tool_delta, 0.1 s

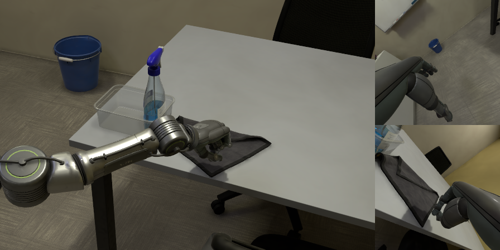R 100 888 1173, 41 90 15, 47 -35 81, 0, tips 10 55 142, 23 52 145, 8 54 76, -12 50 67, -26 49 60. L -1040 935 1740, 0 100 0, -33 0 -94, 114, tips 18 13 147, 25 -124 148, 5 -124 149, -15 -125 145, -33 -123 122. Camera 1694, 1 56 83, 100 -2 0

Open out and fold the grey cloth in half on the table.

R514498486507503486518t503475506i498529505m500499508r500498508l501498508 L500500500500500500500
